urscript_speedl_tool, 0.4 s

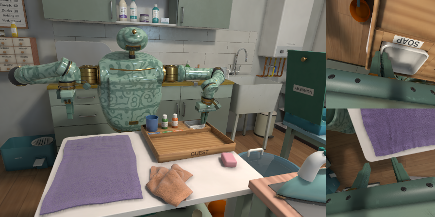R -410 343 878, 0 100 0, 28 0 -96, 49. L 247 445 1093, -4 99 12, -95 0 -32, 4. Base. Camera 495, 1 32 95, 100 -4 0

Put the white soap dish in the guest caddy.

speedl(in_tool([0.000, 0.000, 0.000, 0.00, 0.00, 0.00]), a=5) # right
rq_move(141) # right
speedl(in_tool([-0.003, 0.000, 0.003, 0.00, 0.00, 0.00]), a=5) # left
rq_move(211) # left
set_base([0.000, 0.000, 0.000])
